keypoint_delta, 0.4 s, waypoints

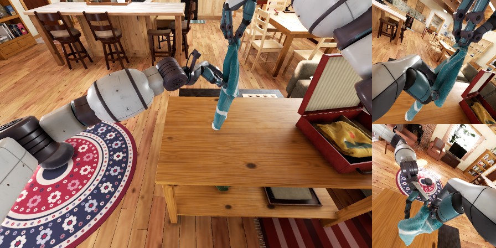R 171 187 630, -1 100 0, -98 -1 19, 0, tips 21 49 154, 31 63 155, 7 62 154. L 153 344 598, 87 50 0, -1 1 -100, 22, tips 22 -37 153, 30 -79 155, 6 -80 155. Base. Head 0 45. Camera 1449, 0 71 71, 100 0 0

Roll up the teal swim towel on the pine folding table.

R500500500503499499495499501t505538482i496475488m500489494 L500500500500500516500500484t500491500i500511500m500508500 B500500500
